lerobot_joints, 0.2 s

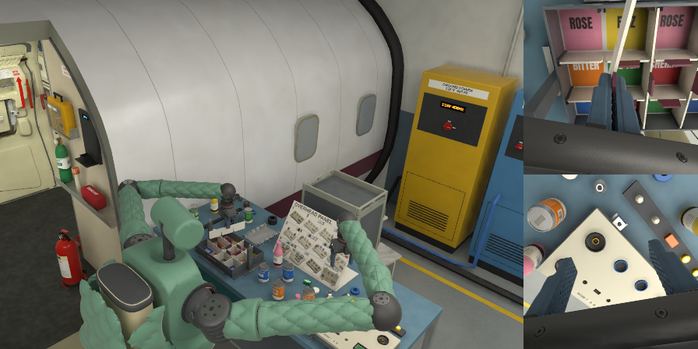R joints 112 55 -105 108 103 -89 -8, 737 -289 241, 0 0 -100, 87 -49 0, 76. L joints 90 69 -87 120 91 -92 36, 654 376 140, 0 0 -100, -24 -97 0, 2. Torso joints 663. Base. Camera -604 -1103 1447, 63 62 -46, 71 -70 3
{"right_j1.pos": 112.3, "right_j2.pos": 54.6, "right_j3.pos": -105.1, "right_j4.pos": 108.5, "right_j5.pos": 102.9, "right_j6.pos": -88.7, "right_j7.pos": -8.5, "right_grip.pos": 69, "left_j1.pos": 89.9, "left_j2.pos": 69.3, "left_j3.pos": -87.4, "left_j4.pos": 119.6, "left_j5.pos": 90.7, "left_j6.pos": -91.9, "left_j7.pos": 36.1, "left_grip.pos": 2, "t1.pos": 663.0, "forward.pos": 0.0, "left.pos": 0.0, "turn_left.pos": 0.0}

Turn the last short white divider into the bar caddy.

{"right_j1.pos": 112.3, "right_j2.pos": 54.5, "right_j3.pos": -105.1, "right_j4.pos": 108.4, "right_j5.pos": 102.9, "right_j6.pos": -88.6, "right_j7.pos": -8.5, "right_grip.pos": 69, "left_j1.pos": 89.5, "left_j2.pos": 71.8, "left_j3.pos": -86.9, "left_j4.pos": 122.5, "left_j5.pos": 90.9, "left_j6.pos": -92.0, "left_j7.pos": 45.0, "left_grip.pos": 0, "t1.pos": 663.0, "forward.pos": 0.0, "left.pos": 0.0, "turn_left.pos": 0.0}
